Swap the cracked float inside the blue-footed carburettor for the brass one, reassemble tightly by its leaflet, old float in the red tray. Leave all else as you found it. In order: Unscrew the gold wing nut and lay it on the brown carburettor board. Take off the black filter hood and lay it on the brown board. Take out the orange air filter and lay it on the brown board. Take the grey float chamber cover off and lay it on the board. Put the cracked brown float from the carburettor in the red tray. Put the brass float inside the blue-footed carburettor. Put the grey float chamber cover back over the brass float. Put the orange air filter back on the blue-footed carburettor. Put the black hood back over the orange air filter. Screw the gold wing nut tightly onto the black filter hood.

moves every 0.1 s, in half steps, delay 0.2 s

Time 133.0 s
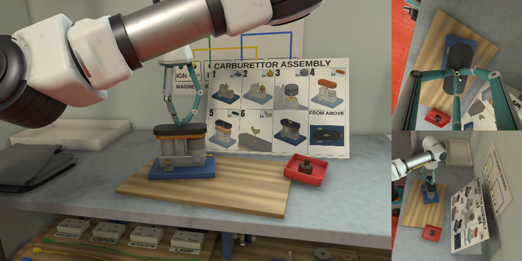C518 R487554441500600500547500588010t500488698i510506698m491505698e527483362

R496498500500664500500
R496498500501664498500t500508497i488492495e498492495
R496498500501664498500
R497498501500664500500
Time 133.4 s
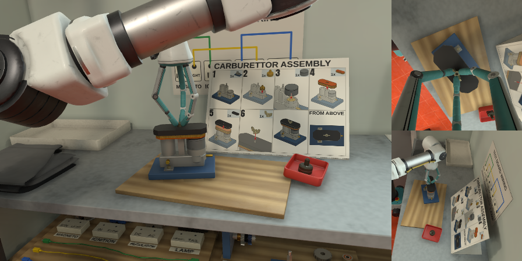C518 R487554441500600500598500520009t500488698i510506699m491505698e526481361

R497498501500664500500
R497498501500664500500e499494493
R497498501501664498500
R498498499501664498500
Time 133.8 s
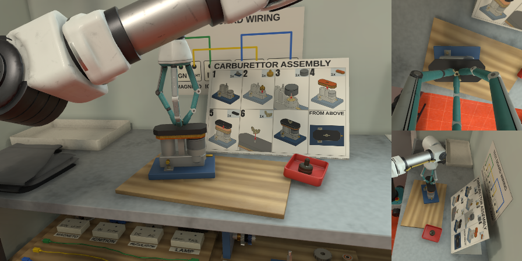C518 R487554441500600500584500445009t500488698i510506699m491505698e525478361

R498498499501664498500
R498498499500664500500
R500498500500664500500e492482492
R501498498500664500500
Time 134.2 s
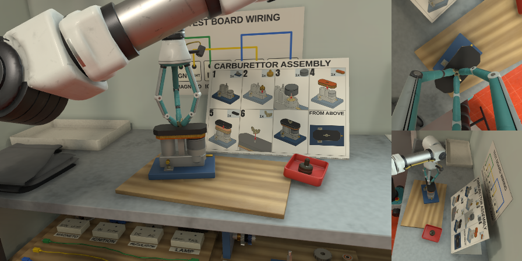C518 R486554441500600500498500400009t500488698i510506699m491505698e524475360

R499500497501664498500
R499498497501664498500e487474495
R499498497500664500500
R499498497500664500500
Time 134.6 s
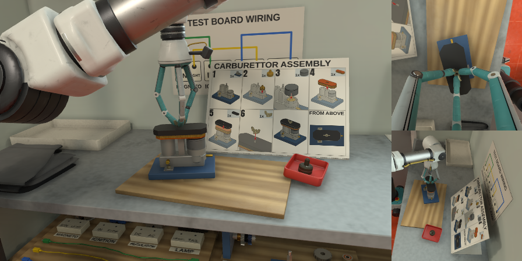C518 R487554441500600500421500439009t500488698i510506699m491505698e522471360

R499498497500664500500
R497498497500656500500e479462498
R497498497500614500500
R497498497500566500500t500505498i491493496m507495497
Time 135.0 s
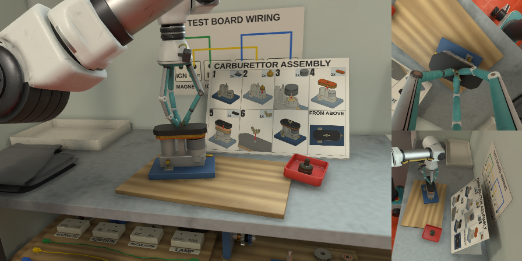C518 R487554441500600500403500524009t500488698i510506699m492505698e518464359

Rt500502499i497498499m502498499
Rt500499500i501500500m499500500
Rt500499500i501501500m499501500
Rt500498500i501501500m499501500
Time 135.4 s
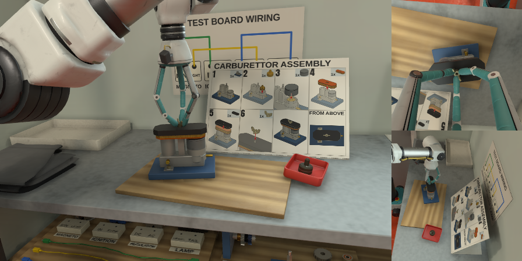C518 R487554441500600500426500567010t500488698i510506699m491505698e516460359

Rt500497500i502501500m498501500
Rt500493500i505503500m494504500
Rt500490501i507504500m492505500
Rt500490501i506503500
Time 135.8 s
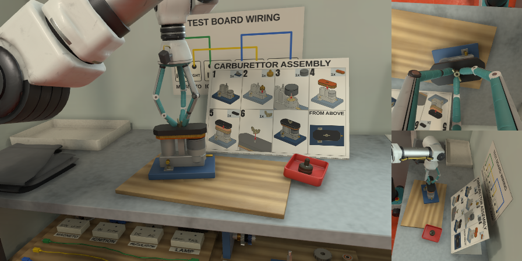C518 R487554441500600500427500568016t500484698i513508699m488506699e516460359

Rt500497501m496502501
Rm498501501
Rt500502500
hold
hold
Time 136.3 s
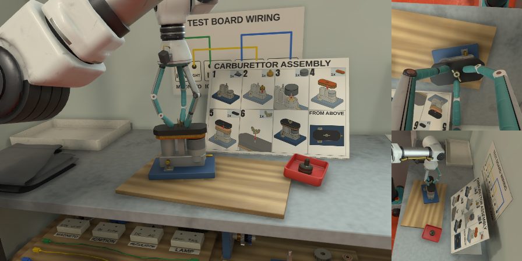C518 R487554441500600500427500568034t500476699i520511699m480511700e516460359

R498498499500450500500
R498498499500402500500
R499498497500362500500
R499498497500348500500e529552499
R497498497500342500500
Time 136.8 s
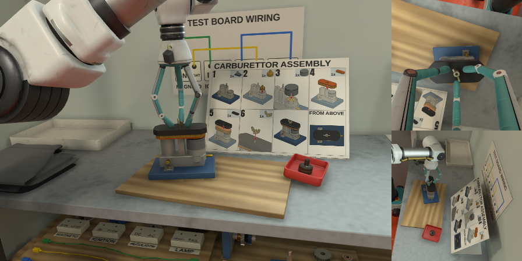C518 R487554441500600500414500552034t500476699i520511699m480511700e517462359

R496498498500340500500
R496498498500340500500
R496498498500338500500e519542501
R498496499501338498500
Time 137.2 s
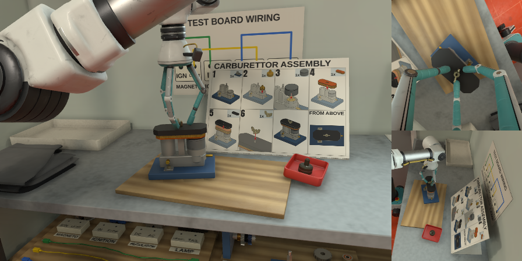C518 R487554441500600500405500470034t500476699i520511699m480511700e521469360

R498498499500338500500
R498496499500340500500
R496498498500340500500
R498498499500340500500e515536500
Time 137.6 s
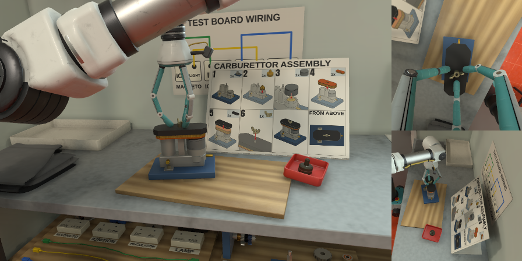C518 R487554441500600500463500407034t500476699i520511699m480511700e523474360

R496498498500338500500
R499498497500338500500
R499498497500338500500
R496496498500338500500
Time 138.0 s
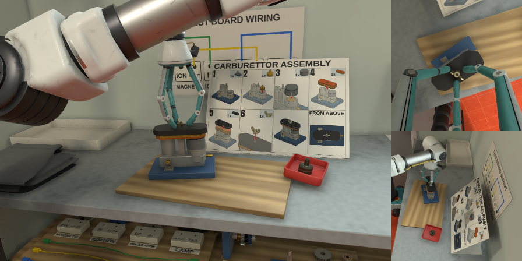C518 R487554441500600500548500412034t500476699i520511699m480511700e525478361

R496496498500338500500
R496496498500340500500e510526498
R498498499500340500500
R498498499500340500500
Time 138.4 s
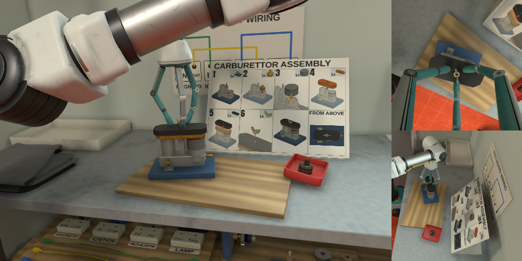C518 R487554441501600500598499482034t500476699i520511699m480511700e526480361

R498498499500338500500t500502500i499499500m503499500
R497498497500338500500t500508500i494496500m507496500
R497498497500346500500t500511500i491495500m511494500e505520498
R496498498500388500500t500511500i495497501m504497500
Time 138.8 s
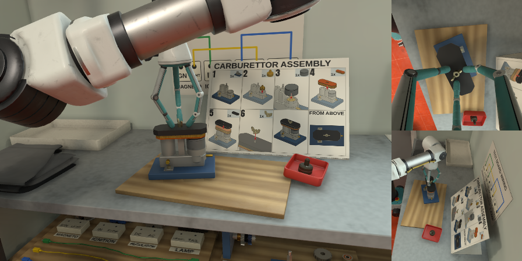C518 R487554441500600500576500565033t500477699i519511699m481511700e527482362

R496498498498436499500t500500499i497497498m502499498
R498496499t500501497i493496496m505497496
R498496499500498500500
R498496499500544500500t500501499i498499499m503498499
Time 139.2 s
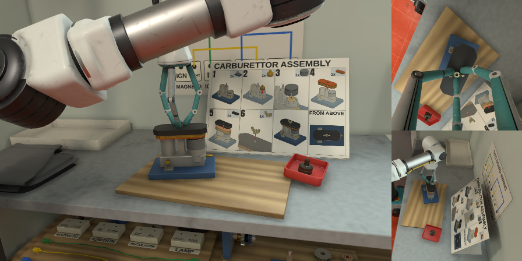C518 R487554441500600500519500598015t500487699i514507699m488507699e527484362

R498496499500594500500t500501500i497500500m504498499e502504494
R498496499500630500500i497500499
R498498499500648500500t500501500i495500499
R498498499500654500500t500500501i496502500m502498500
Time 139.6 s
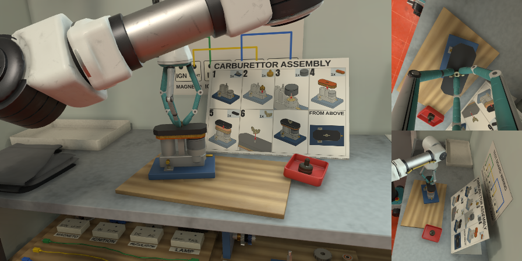C518 R487554441500600500535500594013t500487697i513504698m490506698e527484362

R499498497501656498500
R499498497501658498500t500501500m503498499e499494493
R497498497501658498500t500502500i495501499m504497499
R497498497500658500500t500503499i493501498m505497498
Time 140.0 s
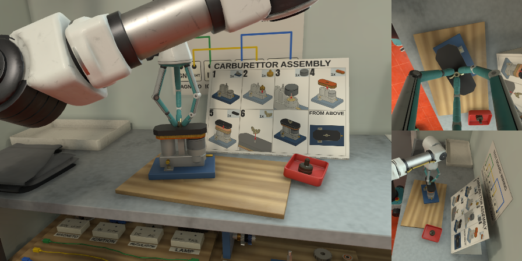C518 R487554441500600500592500539013t500487698i513503698m490506698e526482361

R496498498500658500500t500502500i495502499m504497499e500498496
R498498499500658500500t500503499i494501499m505496498
R499498497500658500500t500504499i492500498m507495498
R497498497501658498500i491500498
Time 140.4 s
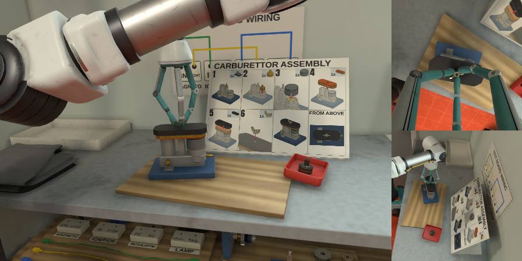C518 R487554441500600500589500455012t500488698i513503698m490506698e525479361

R497498497501658498500t500504499m509494497
R496498498501658498500t500505498i491501498e494482493
R496498498500658500500t500505499i492502499
R496498498500658500500
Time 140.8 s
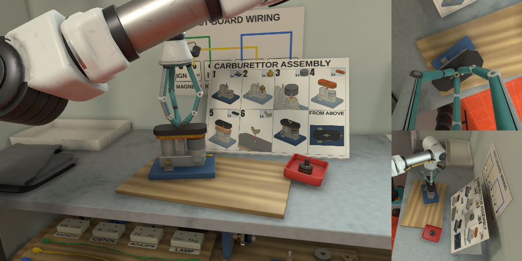C518 R487554441500600500523500403010t500489698i511502698m491506699e524477360

R497498497500658500500t500504499i492502498e492482494
R496498498500658500500t500505498i490501497m510492496
R496498498500658500500t500504499i492502498m508493497
R496498498500658500500t500505499i491502498m510492496e489476495
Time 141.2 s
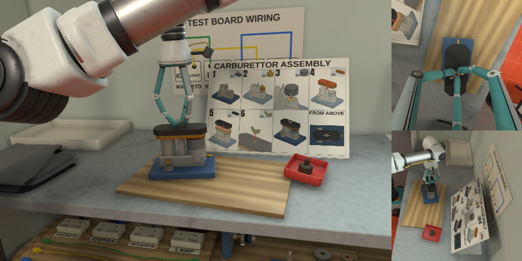C518 R487554441500600500441500419010t500489698i511502698m491506699e523472360

R496498498501658498500t500504499i492503499m509493497
R496498498501658498500i491503498m509493496
R496498498500650500500i492503498
R498498499500610500500i491502498
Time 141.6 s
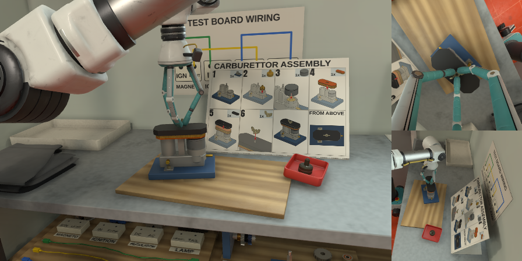C518 R487554441500600500400500492009t500489698i511502698m491506699e520468359

R498498499500564500500t500503499i494502499m506495498
Rt500501500i498501500m502498500
Rt500499500i500501500m499500500
Rt500498500i501501500m499500500
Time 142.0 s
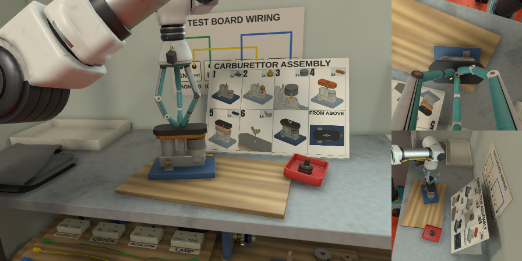C518 R487554441500600500417500555010t500489698i511502698m491506699e517462359

Rt500498500i501502500m498500500
Rt500497500i502503500m498501500
Rt500494500i505506500m495503500
Rt500492500i508510501m492504500
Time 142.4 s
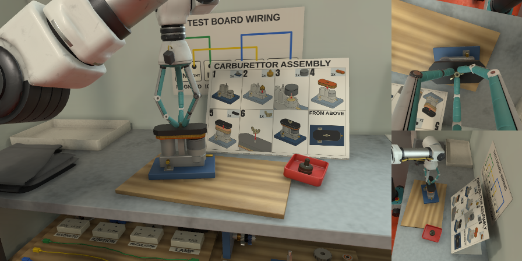C518 R487554441500600500419500559014t500487699i513501698m489507699e517461359

Rt500493500i508512501
Rt500496501i505511501
Ri501502501
Ri498498500
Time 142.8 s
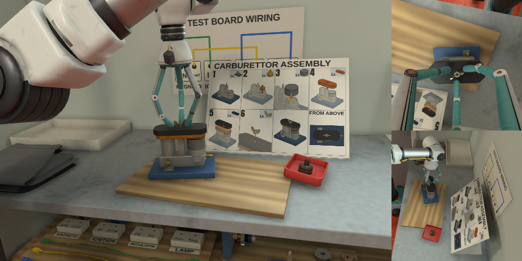C518 R487554441500600500419500559034t500478699i522513699m481511699e517461359

hold
Ri498498500
Rm499500500
hold
hold
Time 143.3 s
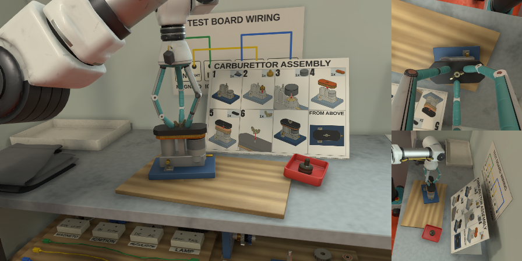C518 R487554441500600500419500559033t500477700i520512699m480511699e517461359

R496496498500458500500e516526498
R496496498500416500500
R496498498500384500500
R498498499500370500500
R496498498500364500500
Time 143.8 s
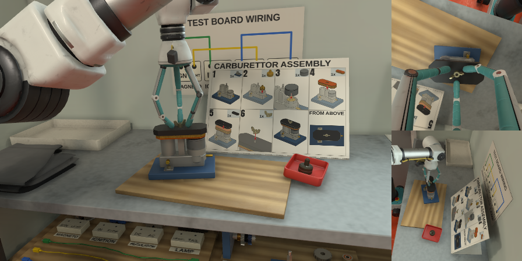C518 R487554441500600500410500544034t500477700i520511699m480511699e518464359

R498496499500362500500t500503500i498499500m502499500e522544499
R496498498500362500500t500509500i493496500m507496500
R498498499500370500500t500512500i490494500m510494500
R496498498500404500500t500501500i495497500m506497500
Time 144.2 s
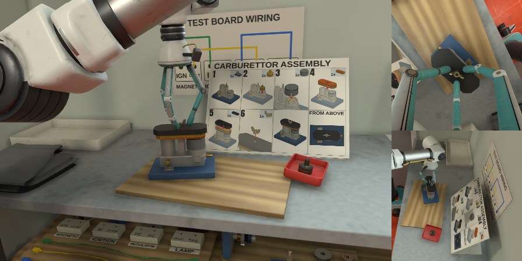C518 R487554441500600500404500473032t500478700i520511699m480511699e521469360

Rt500503498i498499498m502499498
Rt500508495i492496495m508496495
R497498497500498500500t500520494i481489492m519489492
R499498497500538500500t500515496i484491495m516492495
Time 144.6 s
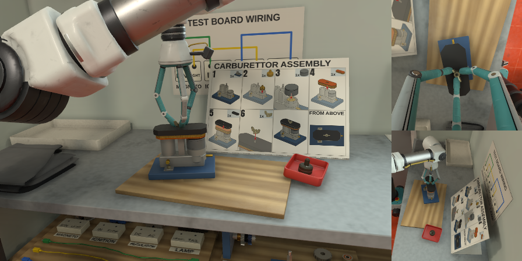C518 R487554441500600500434500425016t500483699i512507699m488506699e523472360

R499496497500578500500i484490494m515492495
R499498497500608500500t500514495i482488492m516491493e494488493
R499498497500624500500m516490493
R499498497500630500500
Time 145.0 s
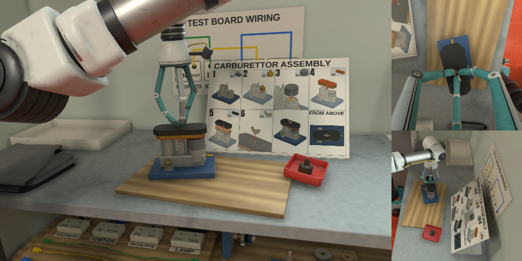C518 R487554441500600500425500434009t500489698i509506698m491505698e522472360

R498498495500632500500m514490493e489478495
R498498495500632500500
R498498495500626500500
R499498493498592499500i480491492m512489494
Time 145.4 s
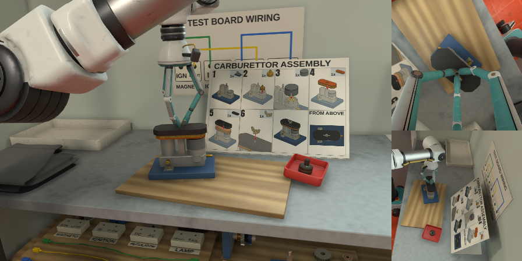C518 R487554441500600500401500487008t500489698i510505698m493505697e520468359

R497498492498554499500
Ri477493491m510492496
hold
hold
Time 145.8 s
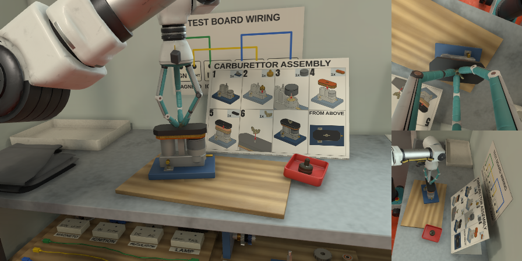C518 R487554442500600500412500547007t500490698i513504699m494503696e518463359

hold
R492498492500476500500t500509497i482494493m508495497e512522498
R492498492500454500500t500503499i494498498m503498499
R492498492500454500500t500499500i501500500m499500500
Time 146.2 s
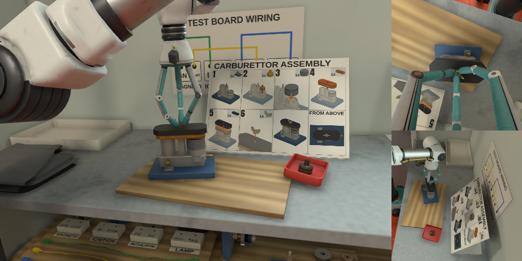C518 R487554442500600500414500550007t500491698i513505699m494503696e518463359

R494496493t500499500i502500500m500501500
R494480493498486499500t500499500i502501500m500501500
R494458493t500498500i502501500m499502500
R495424487500494500500t500494500i505503500m495504500
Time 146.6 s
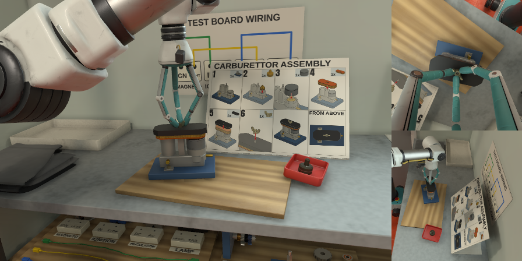C518 R487554441500600501405500531011t500488698i514506699m491503697e519465359

R491398479500486500500t500487500i509506500m488508501
R489390465500456500500t500483501i511508500m485509502
R487398453500424500500t500489501m488507502e509520458
R486420451498416499500e515530463
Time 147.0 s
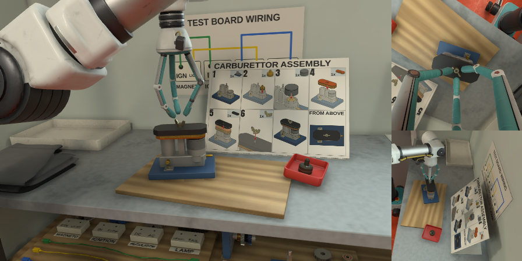C518 R487547440500600500404500528021t500483698i518508699m488506697e518463356

R488442456498428499500
R493466471498454499500m499501500
hold
hold
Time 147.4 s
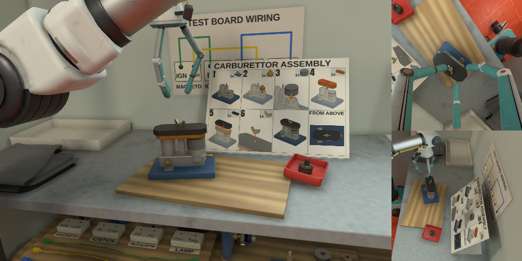C518 R485531433500600501401500487049t500469699i527515699m474515699e519466351

hold
hold
hold
hold
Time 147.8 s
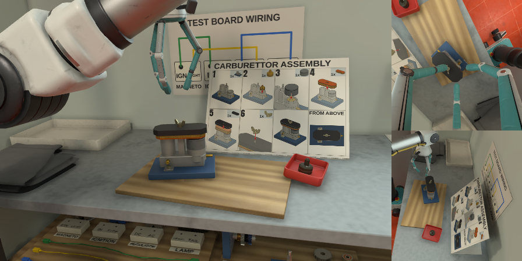C518 R485529431500600500403500477049t500469699i527515699m473515699e519466350

hold
hold
hold
hold
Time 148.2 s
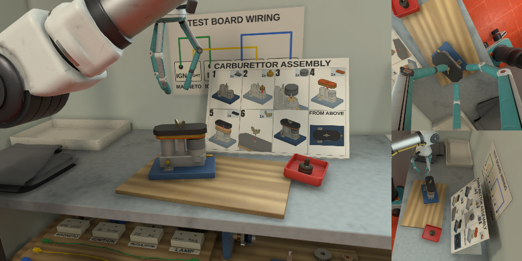C518 R485529431500600500403500477049t500469699i527515699m473516699e519466350

hold
hold
hold
hold
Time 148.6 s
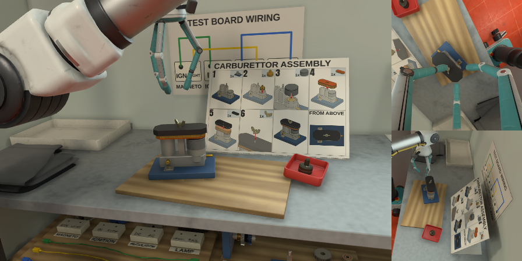C518 R485529431500600500403500477049t500469699i527515699m473516699e519466350

done
